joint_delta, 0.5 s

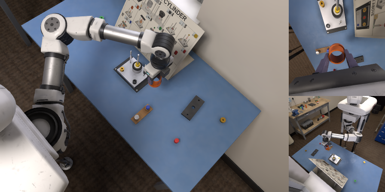R joints -51 104 78 110 73 95 29, 688 -54 182, 1 -1 -100, 100 -1 1, 47. Torso joints 632. Base. Camera 304 -289 1021, 32 23 -92, 72 -69 8

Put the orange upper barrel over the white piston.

R402503468409500558675494 B500500500
